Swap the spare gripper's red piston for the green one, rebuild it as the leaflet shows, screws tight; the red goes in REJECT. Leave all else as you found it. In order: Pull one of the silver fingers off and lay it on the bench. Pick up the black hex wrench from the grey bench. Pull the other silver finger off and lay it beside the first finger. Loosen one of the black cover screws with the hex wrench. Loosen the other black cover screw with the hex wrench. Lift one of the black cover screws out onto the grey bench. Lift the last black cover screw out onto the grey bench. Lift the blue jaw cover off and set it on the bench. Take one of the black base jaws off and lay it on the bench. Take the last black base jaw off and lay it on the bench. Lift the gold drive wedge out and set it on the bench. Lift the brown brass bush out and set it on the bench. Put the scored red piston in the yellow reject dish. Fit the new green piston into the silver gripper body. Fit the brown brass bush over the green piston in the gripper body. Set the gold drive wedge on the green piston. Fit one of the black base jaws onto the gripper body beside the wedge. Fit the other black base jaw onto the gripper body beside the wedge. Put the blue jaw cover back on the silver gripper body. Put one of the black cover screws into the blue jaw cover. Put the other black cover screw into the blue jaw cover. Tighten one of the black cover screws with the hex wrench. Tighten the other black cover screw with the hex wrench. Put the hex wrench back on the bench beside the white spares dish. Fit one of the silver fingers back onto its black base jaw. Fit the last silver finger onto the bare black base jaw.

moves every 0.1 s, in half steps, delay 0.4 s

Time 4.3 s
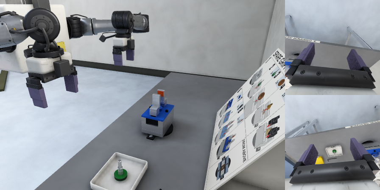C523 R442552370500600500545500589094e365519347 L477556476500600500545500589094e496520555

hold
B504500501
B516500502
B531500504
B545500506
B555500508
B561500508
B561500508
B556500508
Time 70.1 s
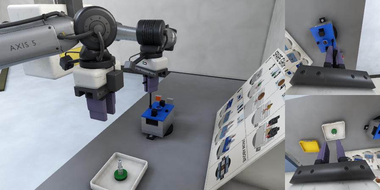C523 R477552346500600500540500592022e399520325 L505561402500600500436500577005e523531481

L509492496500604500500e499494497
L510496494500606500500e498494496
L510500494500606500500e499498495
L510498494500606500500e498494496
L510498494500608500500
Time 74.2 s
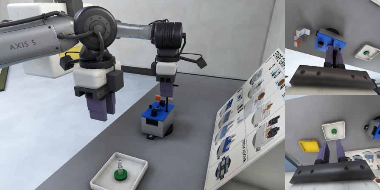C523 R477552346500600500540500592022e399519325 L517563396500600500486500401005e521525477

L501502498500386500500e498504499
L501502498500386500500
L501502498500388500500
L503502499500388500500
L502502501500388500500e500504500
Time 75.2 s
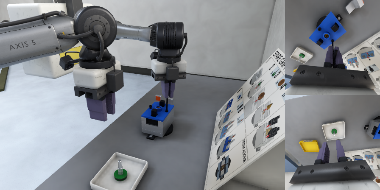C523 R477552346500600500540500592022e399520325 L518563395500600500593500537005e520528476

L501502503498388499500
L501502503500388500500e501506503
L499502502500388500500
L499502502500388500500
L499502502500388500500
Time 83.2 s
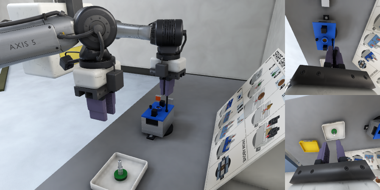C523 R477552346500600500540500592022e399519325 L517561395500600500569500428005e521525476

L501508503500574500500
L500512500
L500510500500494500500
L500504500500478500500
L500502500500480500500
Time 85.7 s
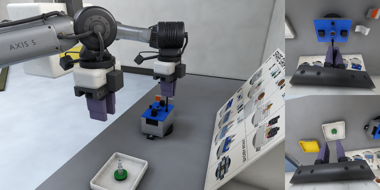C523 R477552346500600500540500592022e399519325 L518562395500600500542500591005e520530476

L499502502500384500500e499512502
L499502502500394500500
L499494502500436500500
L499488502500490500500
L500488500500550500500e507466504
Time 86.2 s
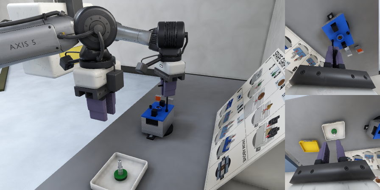C523 R477552346500600500540500592022e399519325 L518562396500600500443500582005e520533476

L501494498500592500500e507462504
L504498498500612500500
L499500497500616500500
L498500496500616500500
L499500497500618500500e500490500
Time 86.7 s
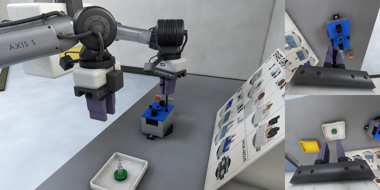C523 R476552346500600500540500592022e399519325 L518561396500600500440500580005e520531476

L501500498500618500500
L500500500500616500500
L498500499500616500500
L497500498500616500500e501486498
L497500498500618500500
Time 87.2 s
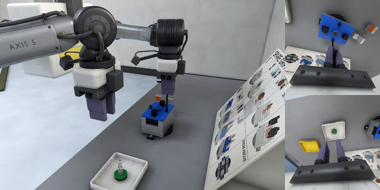C523 R476552346500600500540500592022e399519325 L518561395500600500538500592005e520527476

L498498499500618500500
L497498501500618500500
L497500501500616500500
L499502502500618500500e502492501
L499500502500618500500
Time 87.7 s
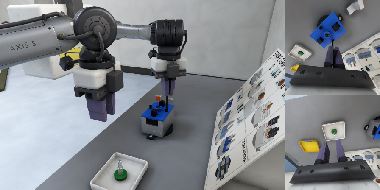C523 R477552346500600500540500592022e399520325 L517561395500600500600500503005e521525476

L499500502500616500500
L499502502500616500500
L499500502500618500500
L501500503500610500500e502494501
L502506501500572500500
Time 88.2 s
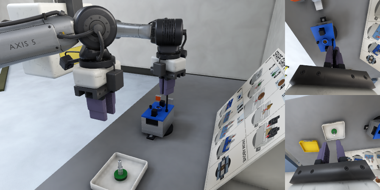C523 R477552346500600500540500592022e399520325 L517561395500600500553500415005e521524477

L500512500500530500500
L500512500500494500500
L500506500500478500500
L500502500500480500500
hold
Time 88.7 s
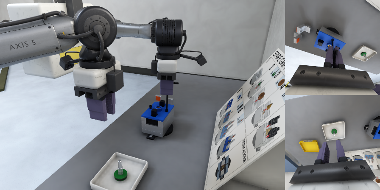C523 R477552346500600500540500592022e399520325 L517561396500600500481500402005e521524477

hold
L500502500500454500500
L499502497500408500500e498502499
L499502497500384500500
L501502498500384500500
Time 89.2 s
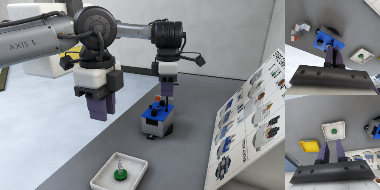C523 R477552346500600500540500592022e399520325 L517562396500600500492500400005e521525477

L501502498500384500500e499504502
L501502498500384500500
L501502498500384500500
L503502499500384500500
L502502501500384500500e501504503
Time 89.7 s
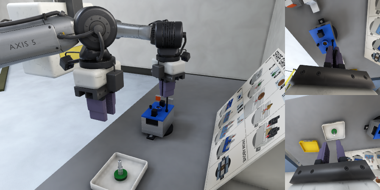C523 R477552346500600500540500592022e399519325 L517562395500600500568500426005e521525476

L502502501500386500500
L502502501500386500500
L502502501500384500500
L501502503500384500500e501508503
L501502503498386499500
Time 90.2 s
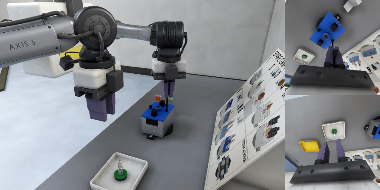C523 R477552346500600500540500592022e399519325 L518562395500600500598500521005e520526476

L501502503500384500500
L501502503500384500500e500508500
L499502502500384500500
L499502502500384500500
L499502502500384500500e500506500
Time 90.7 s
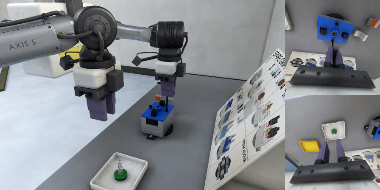C523 R477552346500600500540500592022e399519325 L518562396500600500533500594005e520528476

L499502502500394500500
L499494502500436500500
L499488502500490500500
L500488500500550500500
L501494498500592500500
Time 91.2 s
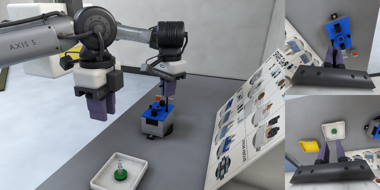C523 R477552346500600500540500592022e399520325 L518562396500600500429500571005e520531476

L502498497500612500500
L499500497500616500500e501484498
L499500497500618500500
L501500498500618500500
L499500497500616500500
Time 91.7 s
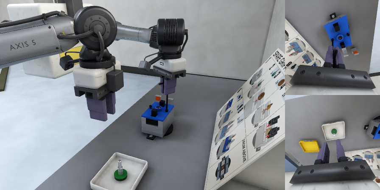C523 R477552346500600500540500592022e399520325 L518560396500600500457500590005e520530476

L498500499500616500500
L498500499500616500500e501492503
L498500499500618500500
L498498499500618500500
L498502499500618500500
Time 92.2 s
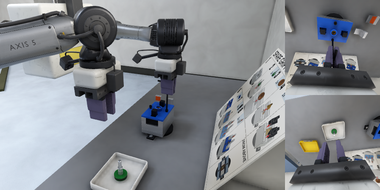C523 R477552346500600500540500592022e399520325 L518560395500600500565500576005e520527476

L498500499500618500500e501490498
L497500501500616500500
L499498502500616500500
L499498502500616500500
L499502502500618500500e502492501
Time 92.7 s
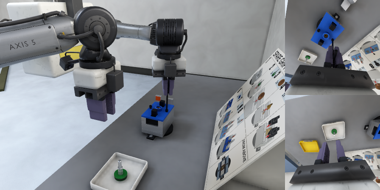C523 R476552346500600500540500592022e399519325 L517561395500600500598500482005e520525476

L496502502500618500500
L499500502500618500500
L501502503500610500500
L502506501500572500500
L500512500
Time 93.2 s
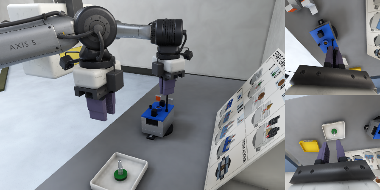C523 R477552346500600500540500592022e399520325 L517560396500600500543500410005e521524476

L500510500500494500500
L500504500500478500500
L500502500500480500500
hold
hold
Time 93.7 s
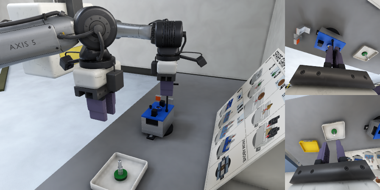C523 R477552346500600500540500592022e399519325 L517562396500600500482500402005e521525477

L500502500500454500500e501496503
L499502497500408500500
L501502498500386500500
L501502498500386500500
L501502498500384500500e499502502
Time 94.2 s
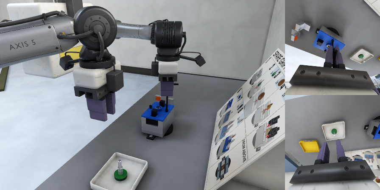C523 R477552346500600500540500592022e399519325 L517562396500600500494500400005e521525477

L501502498500384500500
L501502498500384500500
L503502499500384500500
L502502501500384500500e500508500
L502502501500384500500
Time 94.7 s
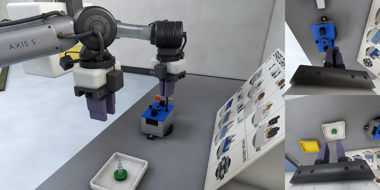C523 R477552346500600500540500592022e399519325 L517562395500600500587500451005e521525476

L502502501500384500500
L502502501500384500500e500504500
L502502501500384500500
L501502503500386500500
L501502503500386500500
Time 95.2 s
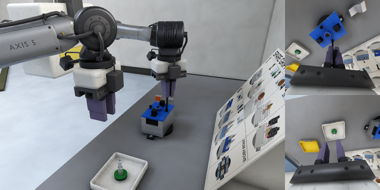C523 R477552346500600500540500592022e399519325 L518562395500600500587500550005e520528476

L501502503500384500500e501506505
L499502502500384500500
L499502502501384498500
L499502502501384498500
L499502502500392500500
